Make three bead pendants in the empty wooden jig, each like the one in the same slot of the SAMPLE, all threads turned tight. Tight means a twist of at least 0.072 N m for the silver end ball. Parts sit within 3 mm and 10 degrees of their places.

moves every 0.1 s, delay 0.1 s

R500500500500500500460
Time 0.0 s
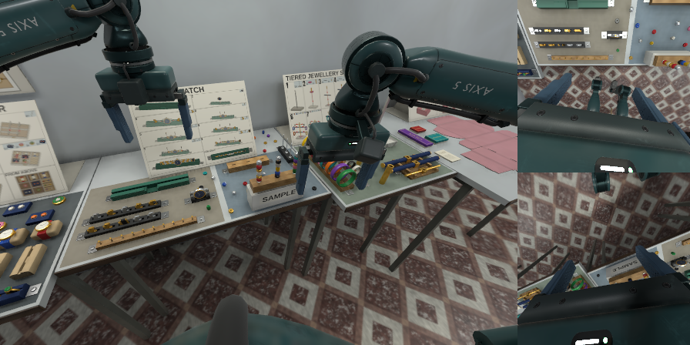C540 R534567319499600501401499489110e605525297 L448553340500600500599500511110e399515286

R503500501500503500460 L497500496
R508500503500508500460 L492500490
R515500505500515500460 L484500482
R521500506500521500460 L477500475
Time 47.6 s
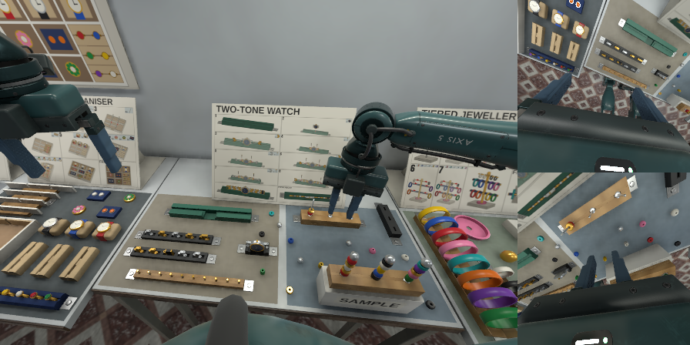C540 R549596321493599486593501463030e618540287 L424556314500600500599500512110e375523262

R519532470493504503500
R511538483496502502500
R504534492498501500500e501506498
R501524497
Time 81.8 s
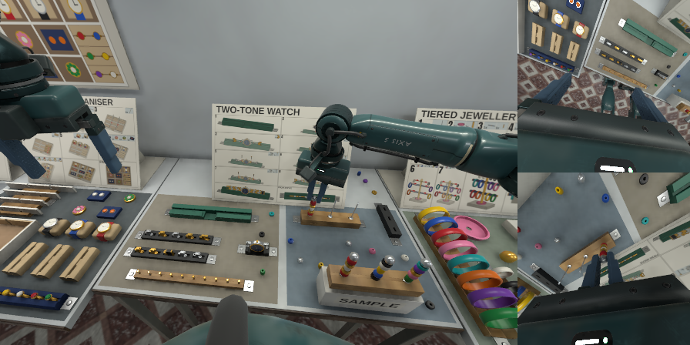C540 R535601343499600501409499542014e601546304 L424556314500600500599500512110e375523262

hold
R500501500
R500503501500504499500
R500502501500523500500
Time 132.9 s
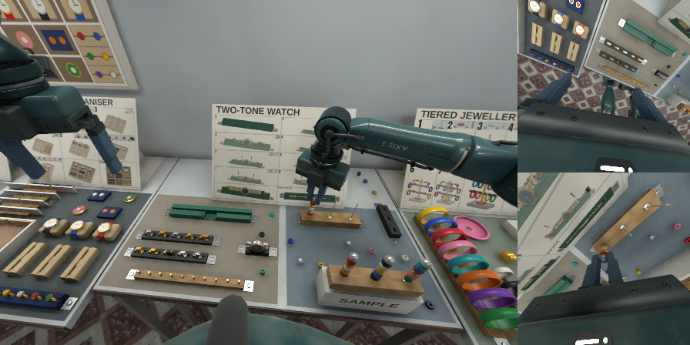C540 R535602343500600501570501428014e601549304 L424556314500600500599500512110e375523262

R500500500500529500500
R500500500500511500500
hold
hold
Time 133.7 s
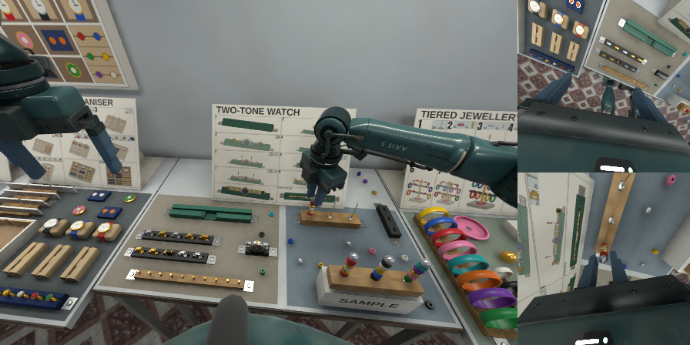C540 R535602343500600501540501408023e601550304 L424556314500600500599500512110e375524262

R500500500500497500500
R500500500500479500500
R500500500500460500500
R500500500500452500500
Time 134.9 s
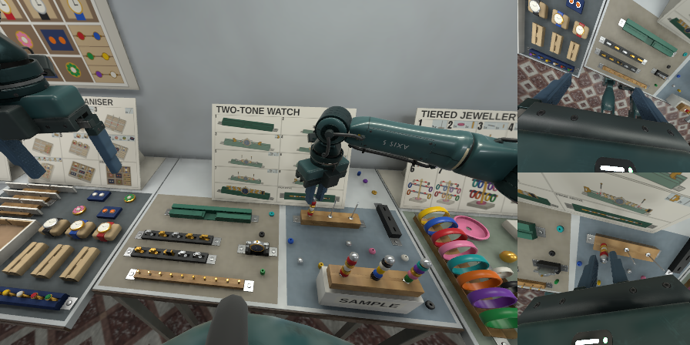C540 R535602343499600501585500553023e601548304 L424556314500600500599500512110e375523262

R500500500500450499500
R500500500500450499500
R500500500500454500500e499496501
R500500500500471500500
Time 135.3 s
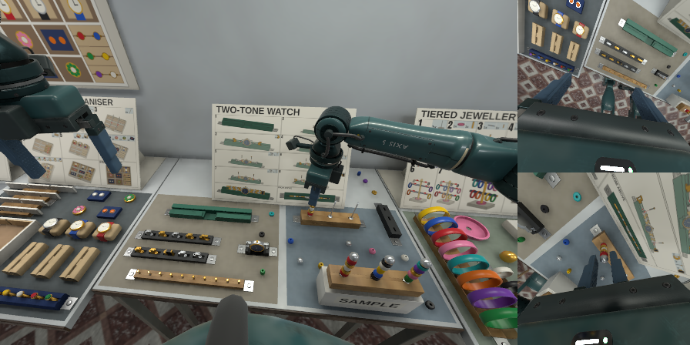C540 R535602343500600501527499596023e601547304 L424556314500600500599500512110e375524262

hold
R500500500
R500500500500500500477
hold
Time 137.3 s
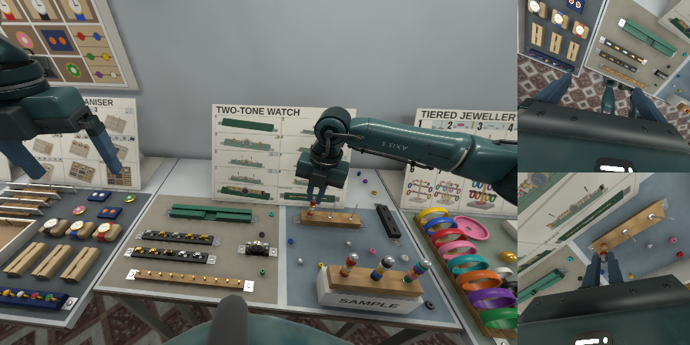C540 R535602343500600501582501442014e601549304 L424557314500600500599500512110e375524262

R500501500500546500500e500500500
R500501500500529500500
R500500500500511500500
hold
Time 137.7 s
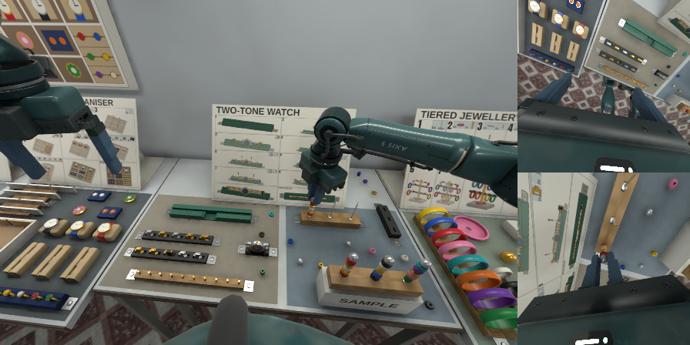C540 R535603343500600501541501409014e601549304 L424557314500600500599500512110e375524262

hold
R500500500500500500510
R500500500500500500509
hold
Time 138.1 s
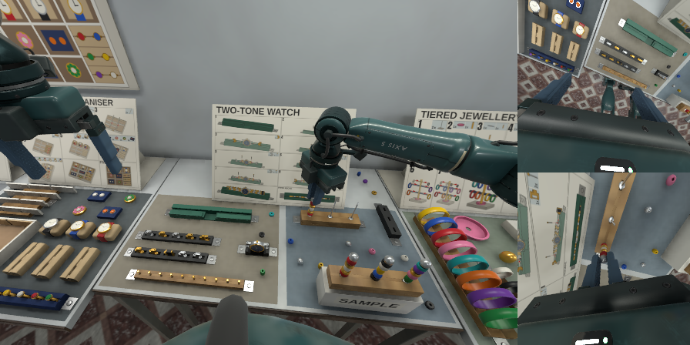C540 R535602343500600501540501409022e601549304 L424557314500600500599500512110e375524262

hold
R500500500500496500500
R500500500500479500500
R500500500500461500500
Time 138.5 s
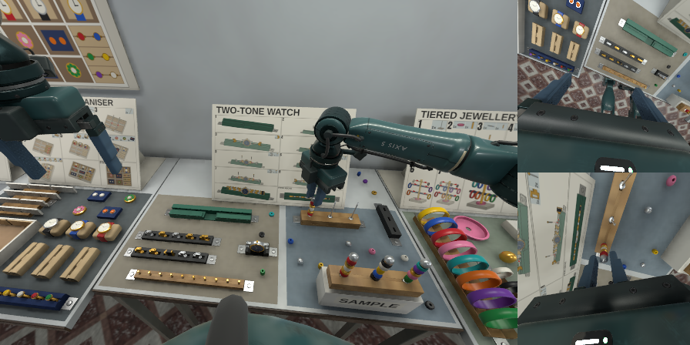C540 R535603343500600501546501411023e601549304 L424557314500600500599500512110e375524262

R500500500500452500500
R500500500500451500500
R500500500500451500500
R500500500500450500500
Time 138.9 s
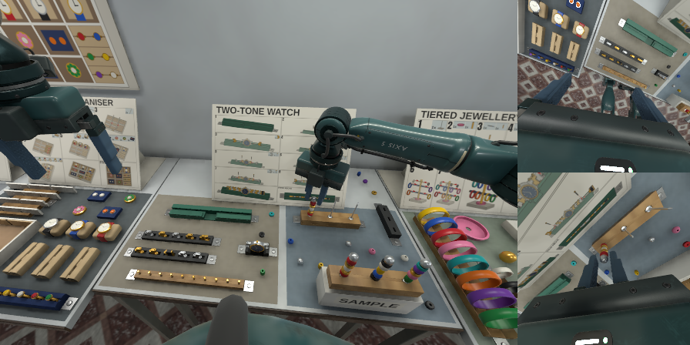C540 R535603343499600501593501462023e601549304 L424557314500600500599500512110e375524262

R500500500500450500500e501494500
R500500500500451500500
R500500500500451500500
R501500500500450500500
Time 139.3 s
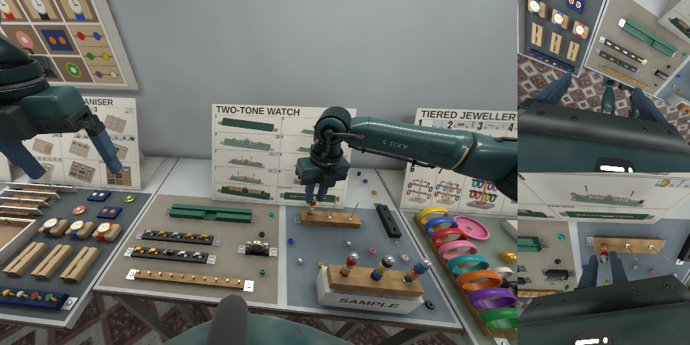C540 R535602343499600501593500536023e601547304 L424556314500600500599500512110e375524262

R500500500500450500500
R500500500500451500500
R500500500500451500500
R500500500500454500500
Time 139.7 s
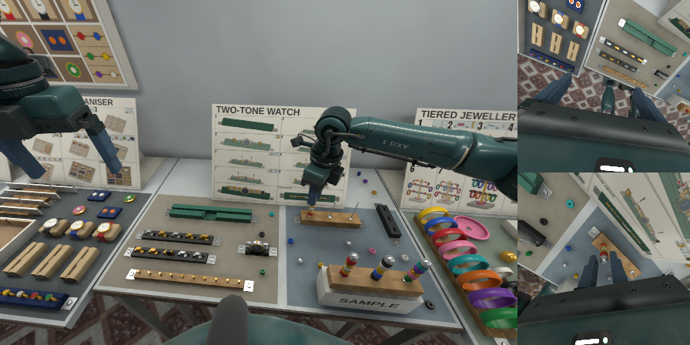C540 R535602343499600501544499590023e601547304 L424556314500600500599500512110e375523262

R500500500500471500500
R500500500500489500500
hold
R500500500500501500477
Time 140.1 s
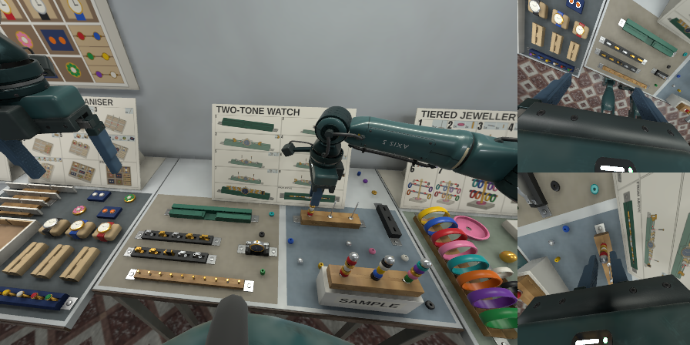C540 R535602343499600501510499600023e601547304 L424556314500600500599500512110e375523262

hold
hold
hold
R500500500500503500500
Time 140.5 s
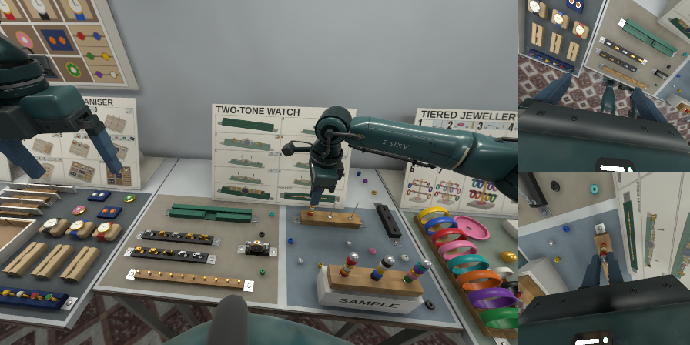C540 R535602343499600501511499599014e601547304 L424556314500600500599500512110e375523262

R500500500500520500500
R500500500500539500500
R500500500500548500500e500499500
R500500500500550500500
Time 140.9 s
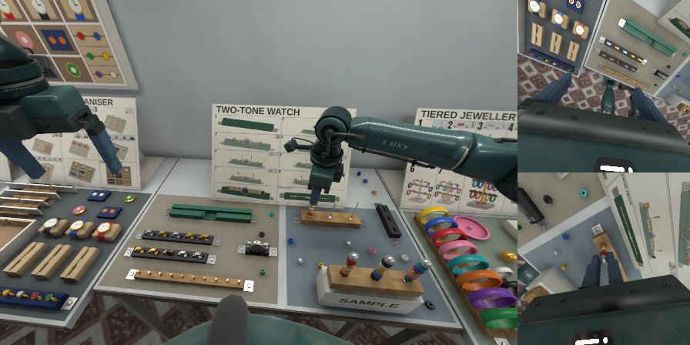C540 R535602343499600501548499588014e601548304 L424556314500600500599500512110e375523262

R500500500500550500500
R500500500500550500500
R500500500500550500500
R500500500500550500500e499499501
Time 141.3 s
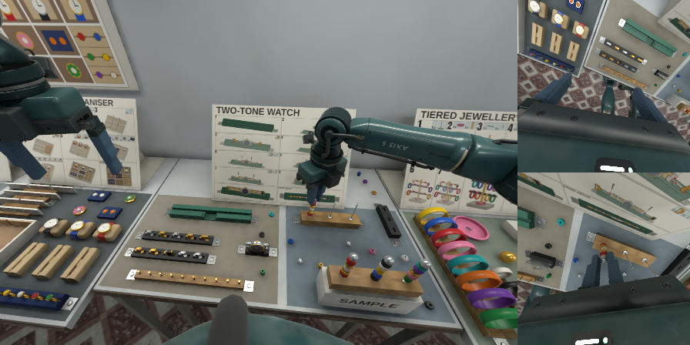C540 R535603343499600501595500532014e601549304 L424557314500600500599500512110e375524262

R500500500500550500500
R500500500500550500500
R500500500500550500500
R500500500500550500500
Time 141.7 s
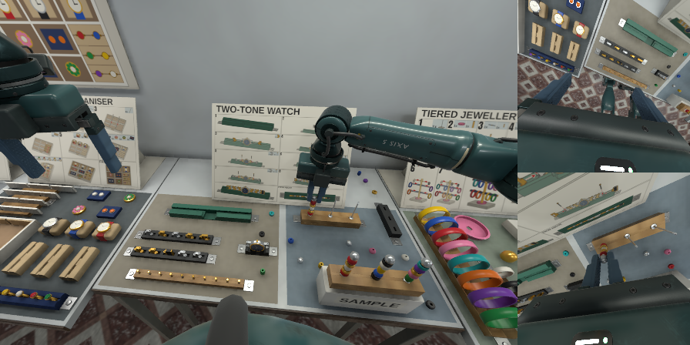C540 R535602343499600501591501459014e601548304 L424556314500600500599500512110e375523262

R500500500500550500500
R500500500500546500500
R500500500500529500500
R500500500500511500500
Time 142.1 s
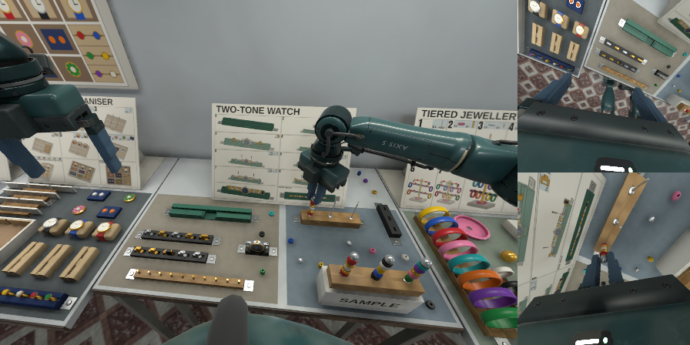C540 R535602343499600501545501411014e601549304 L424556314500600500599500512110e375523262

hold
hold
R500500500500503500500e499496501
R500500500500506500500
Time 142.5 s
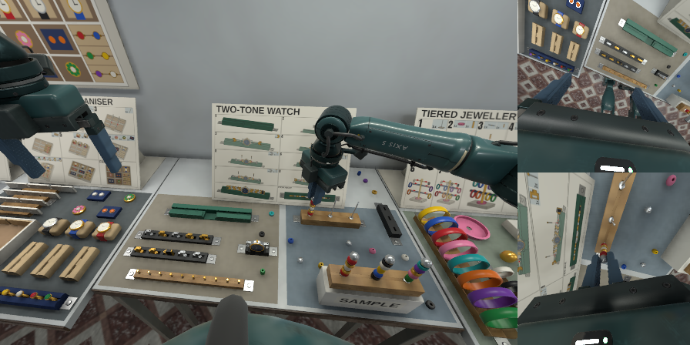C540 R535602343500600501540501408014e601549304 L424556314500600500599500512110e375523262

R500500500500506500500
R500500500500506500500
R500500500500506500500
R500500500500505500500
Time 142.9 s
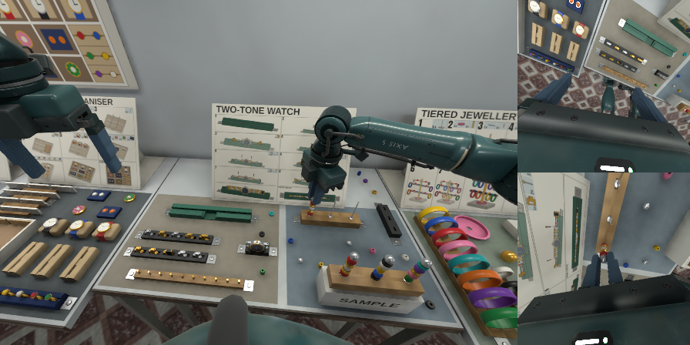C540 R535602343500600501531501405014e601549304 L424556314500600500599500512110e375523262

R500500500500504500500
R500500500500504500500
R500500500500503500500
R500500500500502500500
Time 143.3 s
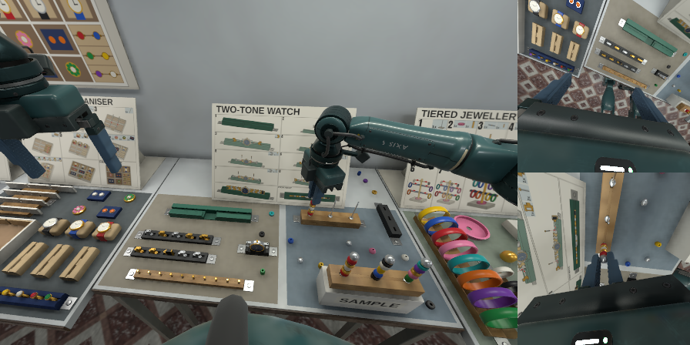C540 R535602343500600501526501403014e601549304 L424556314500600500599500512110e375523262

hold
hold
R500500500500503500500
R500500500500506500500
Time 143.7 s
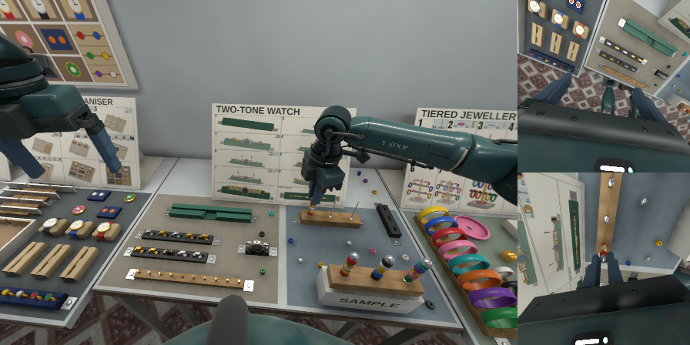C540 R535602343500600501524501403014e601549304 L424556314500600500599500512110e375523262

R500500500500507500500
R500500500500506500500
R500500500500506500500
R500500500500505500500
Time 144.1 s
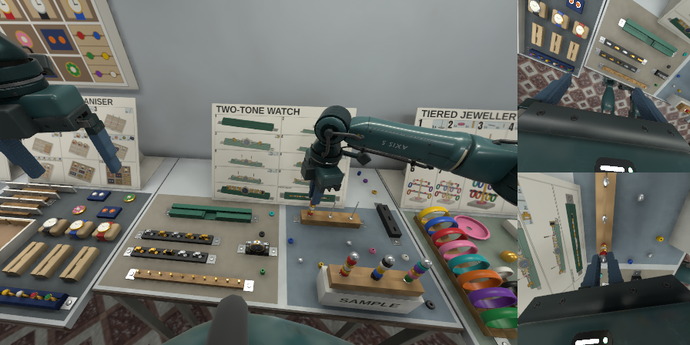C540 R535602343500600501515501401014e601549304 L424556314500600500599500512110e375523262

R500500500500504500500
R500500500500504500500
R500500500500504500500
hold
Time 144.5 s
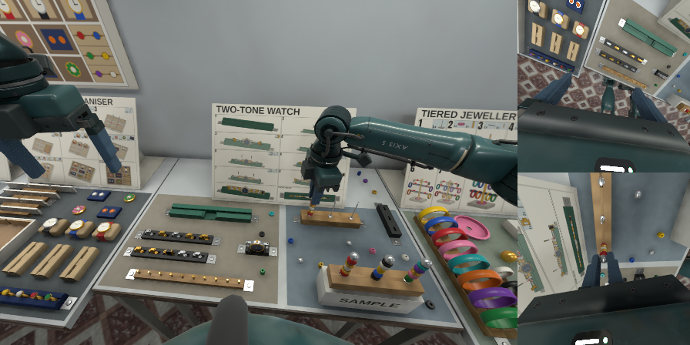C540 R535602343500600501509501400014e601549304 L424556314500600500599500512110e375523262

hold
R500500500500504500500
R500500500500507500500
R500500500500507500500
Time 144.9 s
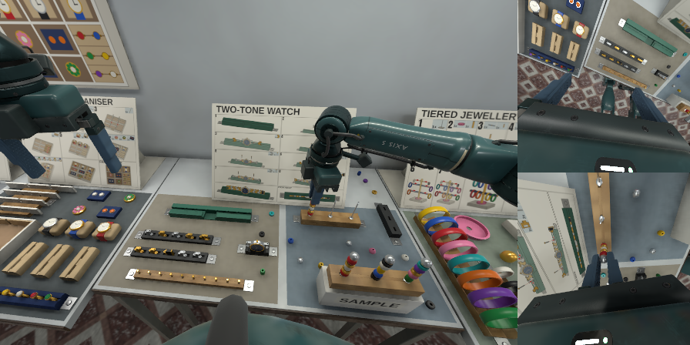C540 R535602343500600501504501400014e601549304 L424556314500600500599500512110e375523262

R500500500500506500500
R500500500500505500500
R500500500500505500500
R500500500500505500500
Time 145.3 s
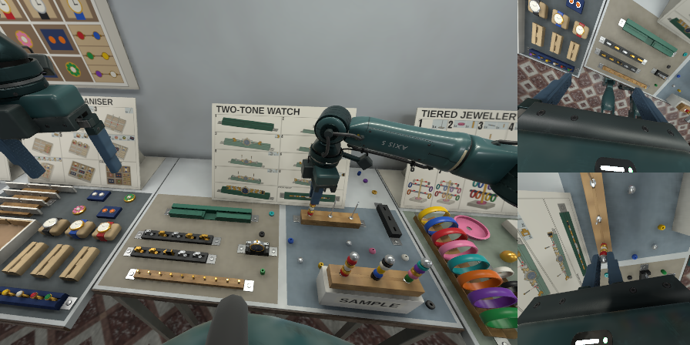C540 R535602343500600501496501400014e601549304 L424556314500600500599500512110e375523262

R500500500500504501500
R500500500500503501500
R500500500500503500500
hold
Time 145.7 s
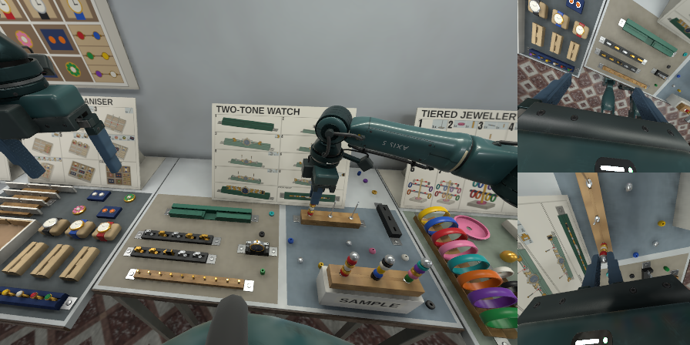C540 R535602343499600501490501400014e601549304 L424556314500600500599500512110e375523262

hold
R501500500500500500515
hold
hold
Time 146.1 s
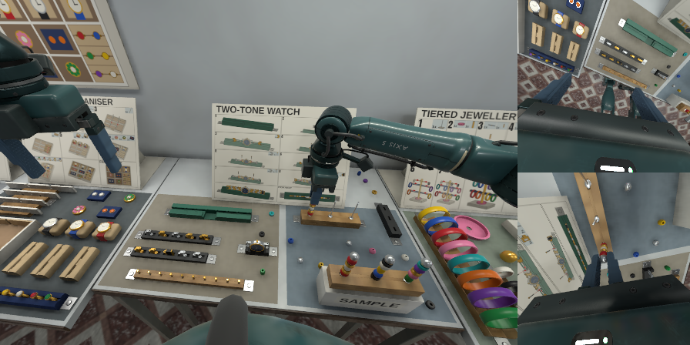C540 R535602343499600501490501401021e601549304 L424556314500600500599500512110e375523262

hold
R499499500
R498492499499499500500
R495485498499496500500
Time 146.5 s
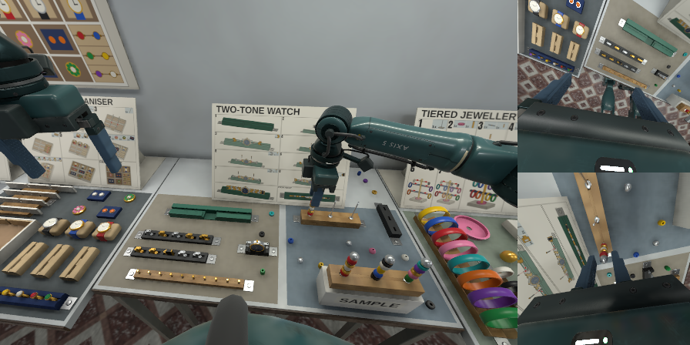C540 R535601343499600501490501401029e601549304 L424556314500600500599500512110e375523262

R485486495500489500500
R475490491500482500500
R470494489500476500500
R469498489500471500500
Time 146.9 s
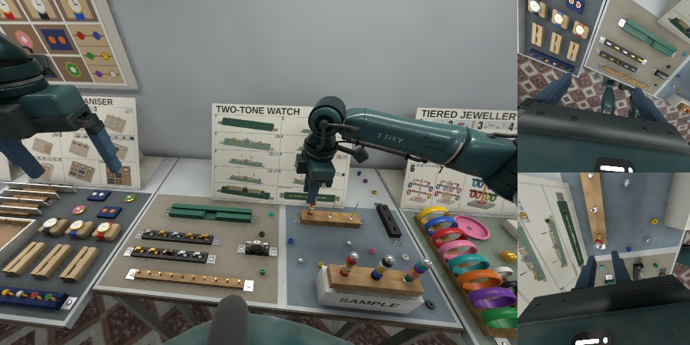C540 R527596340499600501510501401029e595547308 L424556314500600500599500512110e375523262

R470501489500469500500
R470501489500469500500
R469502489500469500500
R470506489500469500500e475498510
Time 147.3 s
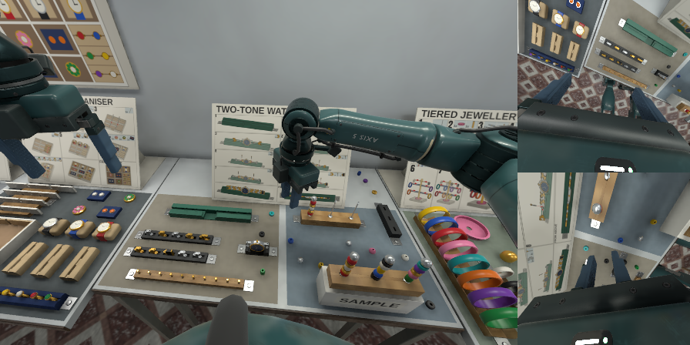C540 R514596335500600500554501416029e585548313 L424556314500600500599500512110e375523262

R472514489500470500500
R474522490500471500500
R482531493500478500500
R490535497500486501500
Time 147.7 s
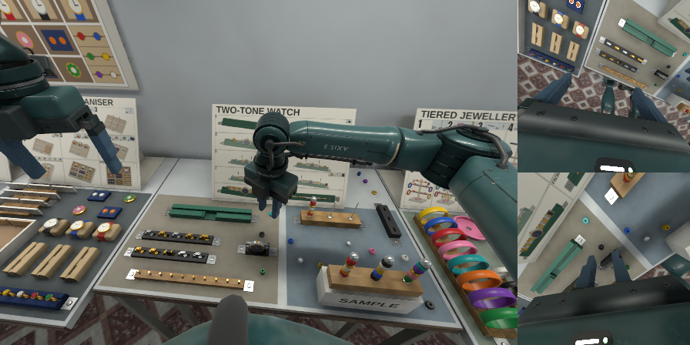C540 R502604330500600500585500447029e576551316 L424556314500600500599500512110e375524262

R496529499500492501500
R499520499
R500510500
hold
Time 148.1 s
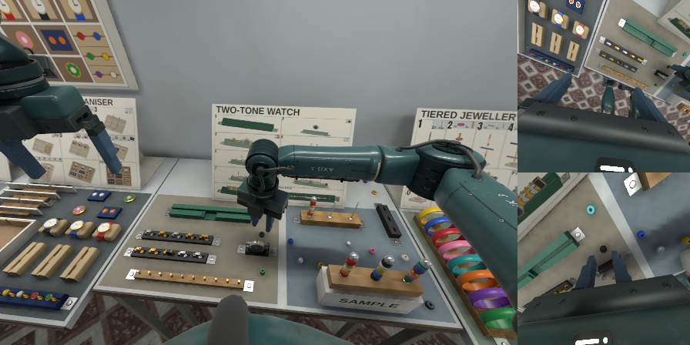C540 R500615330500600500590500456029e575556315 L424556314500600500599500512110e375524262

R500500500500500500500
hold
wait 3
R500509500
R500517500
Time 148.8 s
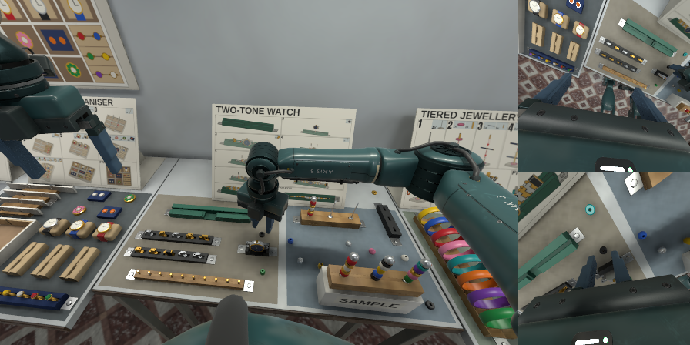C540 R500616330500600501590501456029e575557315 L424556314500600500599500512110e375524262

R500520500
R500517501
R500510500
hold
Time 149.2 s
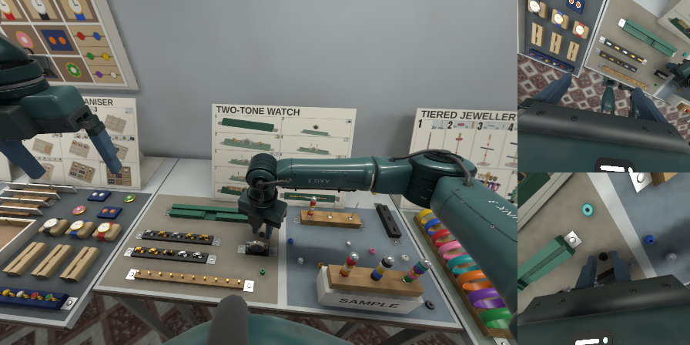C540 R500623330500600500590500456029e574560314 L424556314500600500599500512110e375524262

R500500500
hold
R500500500500500500482
hold
hold
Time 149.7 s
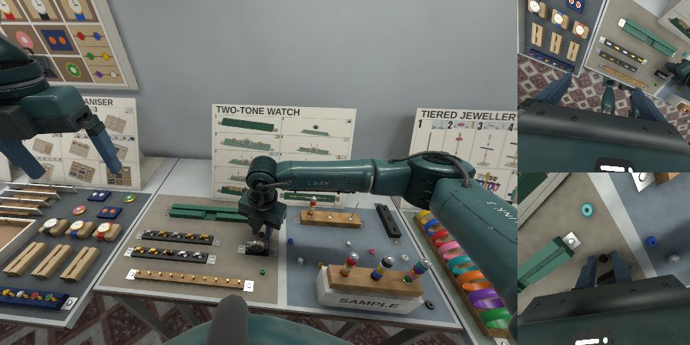C540 R500624330500600500590500456021e574560314 L424556314500600500599500512110e375524262

hold
R500499500
R500492500
R500482500
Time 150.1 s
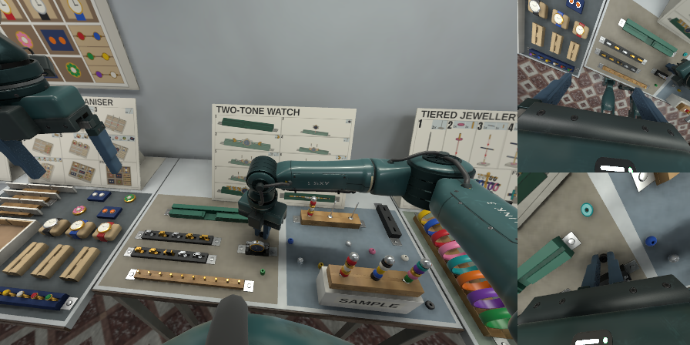C540 R500623330500600500590500456015e574559314 L424556314500600500599500512110e375524262

R501471500
R503463501
R511458503
R520458504
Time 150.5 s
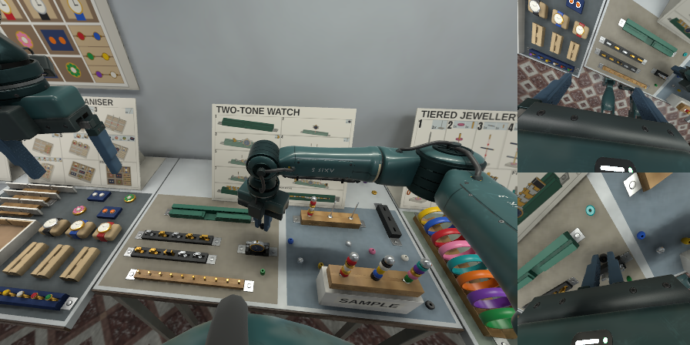C540 R502610330500600501590501456015e577552315 L424556314500600500599500512110e375524262

R532468507
R541481510
R547491511
R549497511
